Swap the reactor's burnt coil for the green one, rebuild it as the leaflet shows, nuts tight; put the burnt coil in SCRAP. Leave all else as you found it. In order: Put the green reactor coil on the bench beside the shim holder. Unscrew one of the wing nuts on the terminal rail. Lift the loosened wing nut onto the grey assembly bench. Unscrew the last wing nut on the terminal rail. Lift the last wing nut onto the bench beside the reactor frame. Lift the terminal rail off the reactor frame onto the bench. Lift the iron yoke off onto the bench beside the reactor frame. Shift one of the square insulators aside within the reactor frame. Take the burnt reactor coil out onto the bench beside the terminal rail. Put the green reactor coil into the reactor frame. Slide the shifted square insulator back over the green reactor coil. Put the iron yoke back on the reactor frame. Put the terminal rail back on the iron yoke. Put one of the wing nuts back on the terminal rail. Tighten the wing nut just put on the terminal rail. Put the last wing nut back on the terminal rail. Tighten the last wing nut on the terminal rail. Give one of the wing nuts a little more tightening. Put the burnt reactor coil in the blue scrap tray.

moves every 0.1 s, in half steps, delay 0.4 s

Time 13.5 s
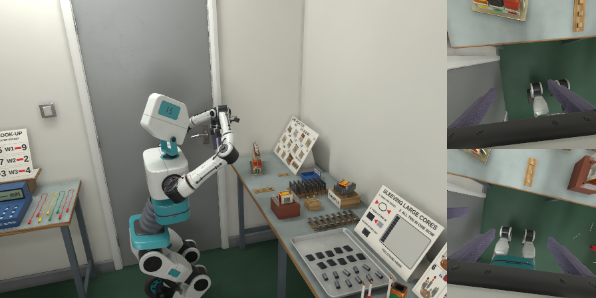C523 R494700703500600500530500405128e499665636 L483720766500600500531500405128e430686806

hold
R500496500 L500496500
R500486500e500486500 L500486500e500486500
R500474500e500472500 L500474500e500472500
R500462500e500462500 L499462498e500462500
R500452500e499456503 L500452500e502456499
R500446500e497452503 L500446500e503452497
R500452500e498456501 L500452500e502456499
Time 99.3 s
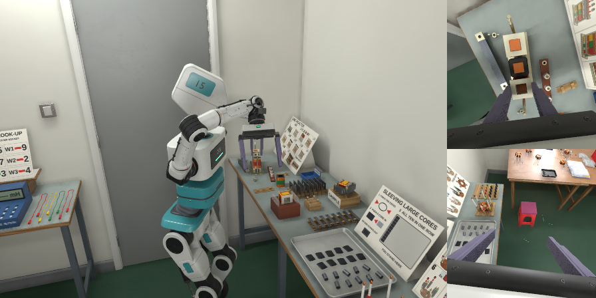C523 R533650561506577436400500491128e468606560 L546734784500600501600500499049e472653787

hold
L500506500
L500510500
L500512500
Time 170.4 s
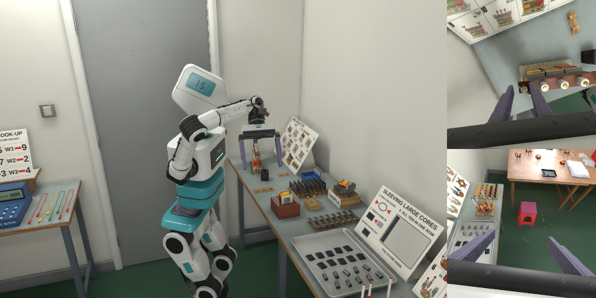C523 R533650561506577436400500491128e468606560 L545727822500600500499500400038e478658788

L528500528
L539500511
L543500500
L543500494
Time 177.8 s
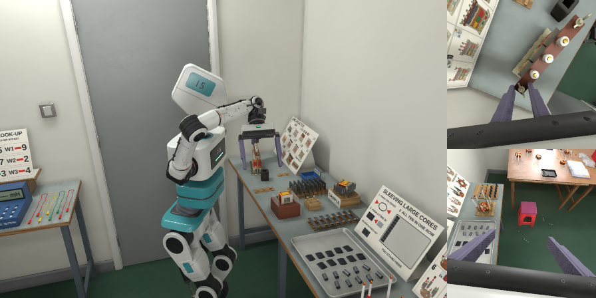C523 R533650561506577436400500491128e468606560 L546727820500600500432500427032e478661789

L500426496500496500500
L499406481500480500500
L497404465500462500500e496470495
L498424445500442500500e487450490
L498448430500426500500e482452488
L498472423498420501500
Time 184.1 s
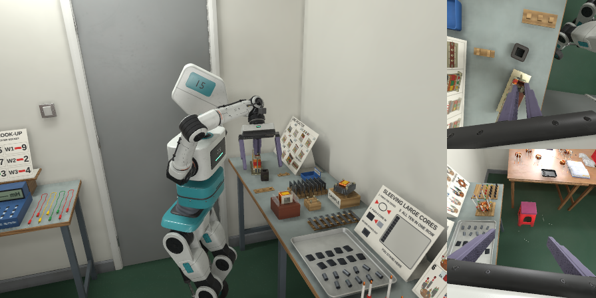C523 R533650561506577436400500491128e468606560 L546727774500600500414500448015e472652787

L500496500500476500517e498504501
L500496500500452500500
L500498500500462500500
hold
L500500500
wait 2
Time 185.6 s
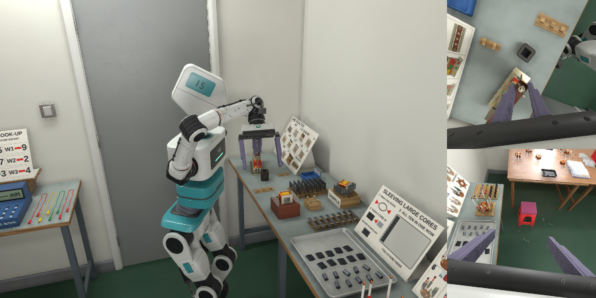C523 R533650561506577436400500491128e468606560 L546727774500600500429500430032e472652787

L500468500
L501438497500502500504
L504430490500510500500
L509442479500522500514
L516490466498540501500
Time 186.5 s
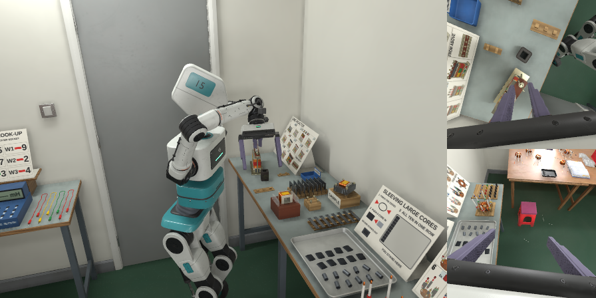C523 R533650561506577436400500491128e468606560 L547714772500600500423500436032e473651787

L519588460500546500505
L516576466499538498500
L513558473499530498500e531522503
L506532487499516498500e515512500
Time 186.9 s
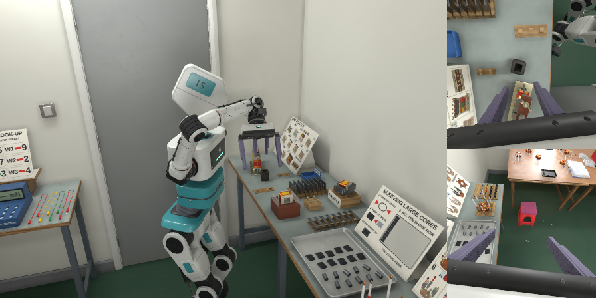C523 R533650561506577436400500491128e468606560 L551728762500600500405500470061e482654788

Le504500499
L498500501500500500500
hold
L500504500
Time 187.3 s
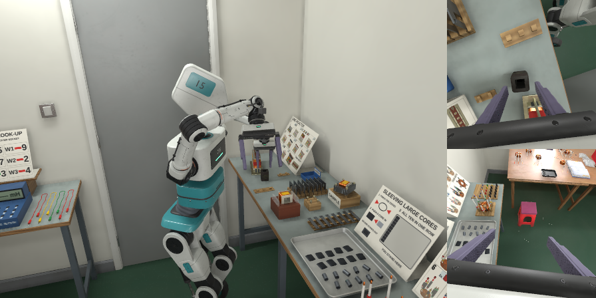C523 R533650561506577436400500491128e468606560 L555744755499600500400499499066e491658789

L502522499
L502540499
L502546499
L500540500
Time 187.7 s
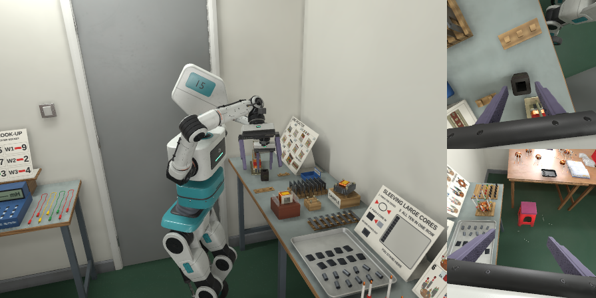C523 R533650561506577436400500491128e468606560 L555746754500600500400500502066e492658789

L498524501
hold
hold
L500500500500500500460
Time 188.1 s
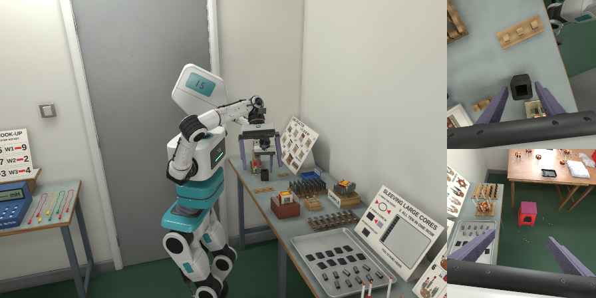C523 R533650561506577436400500491128e468606560 L556753754500600500400500501066e494659788

L502500499500500500460
L500500500500500500460
L500500500
L500500500500500500460
L500500500500500500490
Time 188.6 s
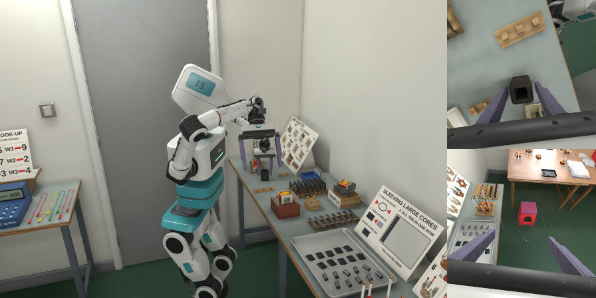C523 R533650561506577436400500491128e468606560 L555756754500600500400500501066e495659788

L500500500500500500490
L500500500500500500490
hold
hold
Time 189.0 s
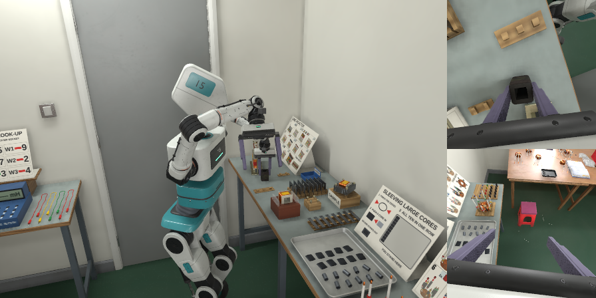C523 R533650561506577436400500491128e468606560 L555756754500600500400500501049e495659788

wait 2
L502474499
L508446499
L527422498499498498500
L543410496500494500500
L568418492500492500500
L585436492500492500500
L596456492501490497500
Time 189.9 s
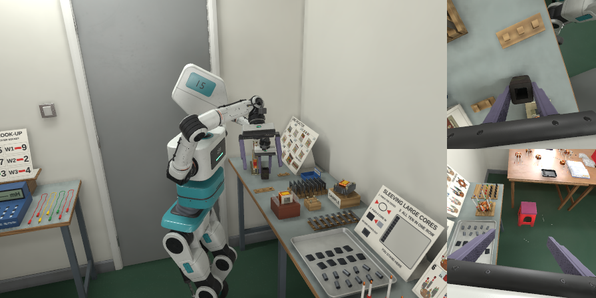C523 R533650561506577436400500491128e468606560 L556751754500600500400500501049e494659788

L602468492501490497500
L604478491501490497500
L606484490501488497500
L606486490501488497500e589526448
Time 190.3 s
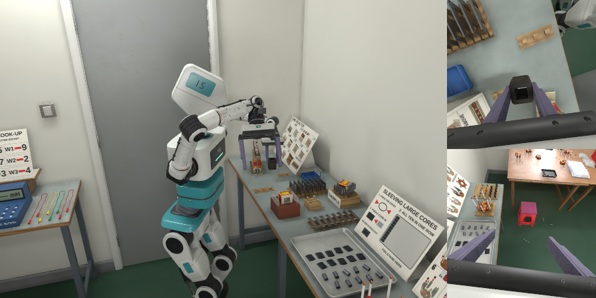C523 R533650561506577436400500491128e468606560 L569734753499600500400499496049e503663787

L607486492501488497500
L609486493501488497500
L604492491501490497500
L591510492501492497500
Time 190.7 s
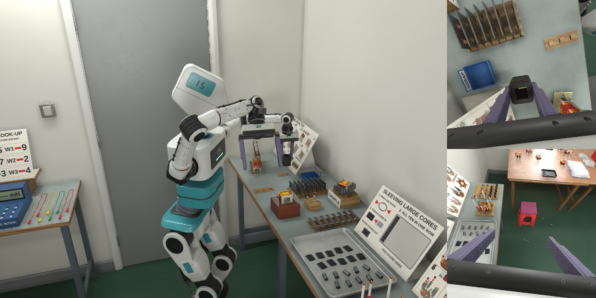C523 R533650561506577436400500491128e468606560 L592730751499600500401499488049e524673780

L573530495503492497500
L545542499
L520542503
L506526504501500497500
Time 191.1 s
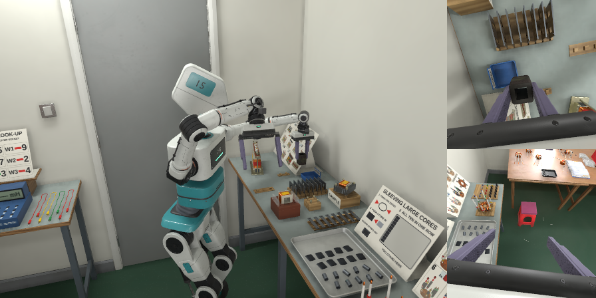C523 R533650561506577436400500491128e468606560 L615728750498600499402498480049e543676763

hold
hold
hold
hold
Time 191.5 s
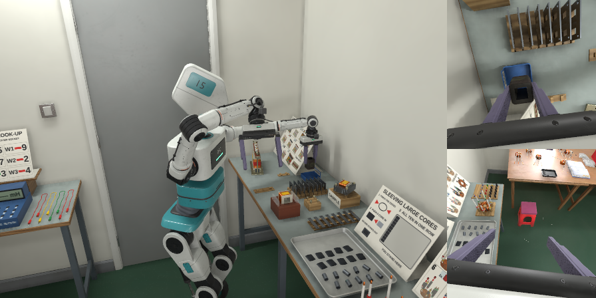C523 R533650561506577436400500491128e468606560 L625737749499600500403499476049e551677753

hold
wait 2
L500494500
hold
hold
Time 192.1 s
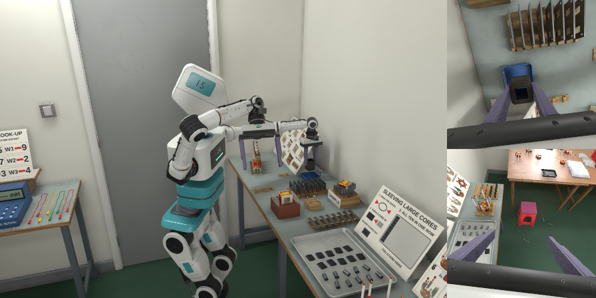C523 R533650561506577436400500491128e468606560 L625738749500600500403500476049e551678753

hold
L500514494
L502536488
L503550490
L502550495
L499546498
L497536499
L500522500
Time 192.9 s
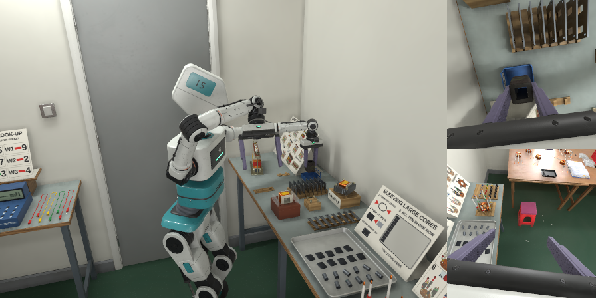C523 R533650561506577436400500491128e468606560 L626742748500600500403500476049e551680752

L500510500
hold
L498500501500500500514
L500502500500500500511
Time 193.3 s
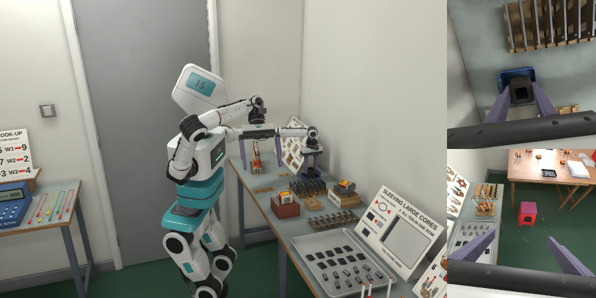C523 R533650561506577436400500491128e468606560 L626753747500600500403500476049e551684751

hold
hold
hold
L498500501
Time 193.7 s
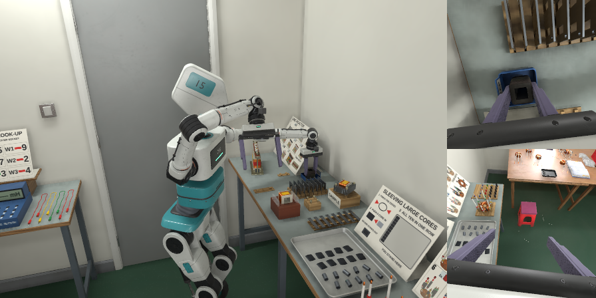C523 R533650561506577436400500491128e468606560 L626755747500600500403500476049e551685751

hold
hold
hold
hold
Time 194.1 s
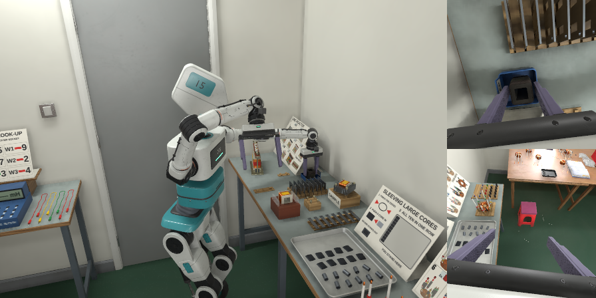C523 R533650561506577436400500491128e468606560 L626755747500600500403500476060e551685750

L500472500
L500442500500500500503
L499420498e502462510
L495412498500500500510
L488408496
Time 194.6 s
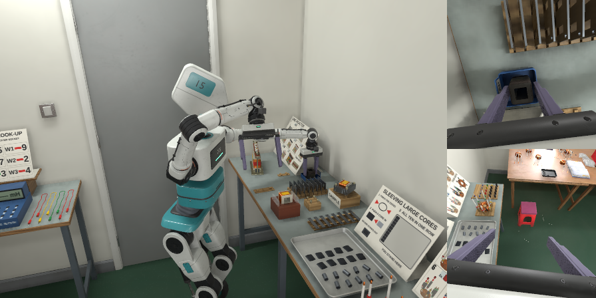C523 R533650561506577436400500491128e468606560 L626755747500600500403500476060e551685751

L481408490500500500516
L471412486
L462418481501500502514
L460434481
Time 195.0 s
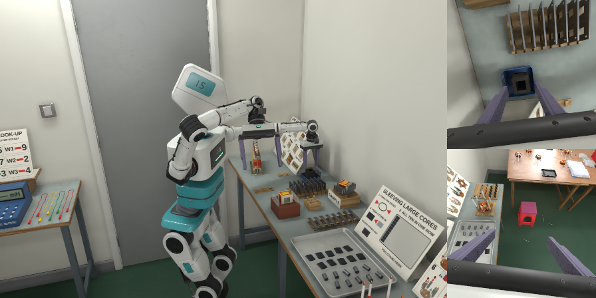C523 R533650561506577436400500491128e468606560 L625739747500600500403500476070e551678753

L466454484
L478478489
hold
L500500500
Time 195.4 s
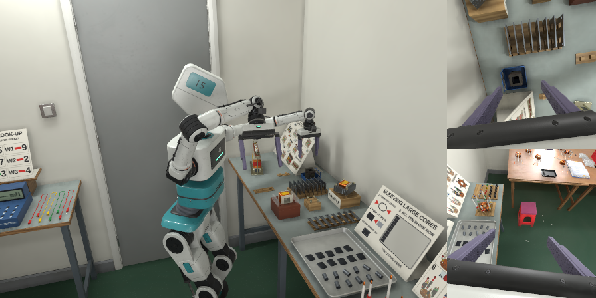C523 R533650561506577436400500491128e468606560 L619720744501600501403501476101e548673758

hold
hold
hold
hold
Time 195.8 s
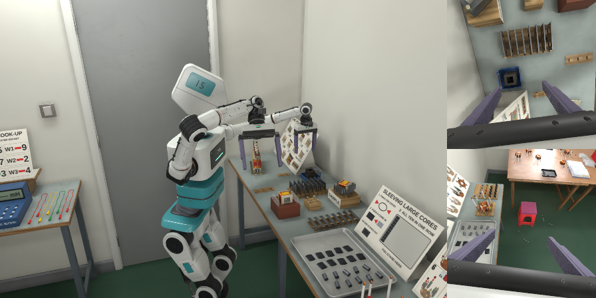C523 R533650561506577436400500491128e468606560 L615714742500600501403501476101e546672760

hold
hold
hold
hold
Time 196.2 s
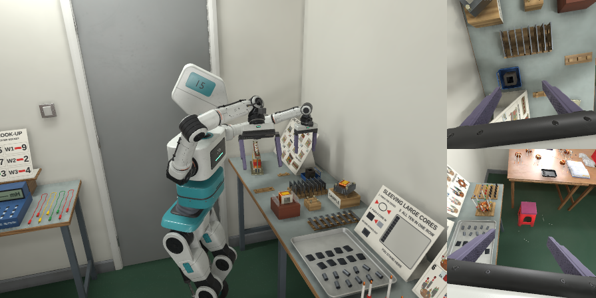C523 R533650561506577436400500491128e468606560 L615714742500600500403500476101e546672760

hold
hold
hold
hold
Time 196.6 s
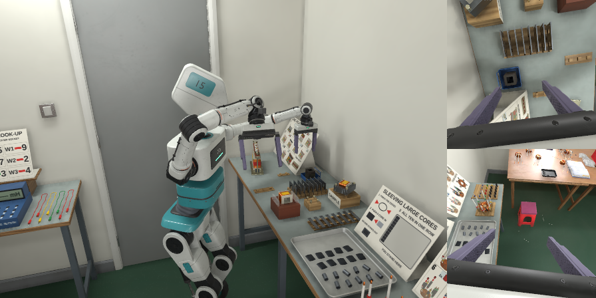C523 R533650561506577436400500491128e468606560 L615714742500600500403500476101e546672760

done
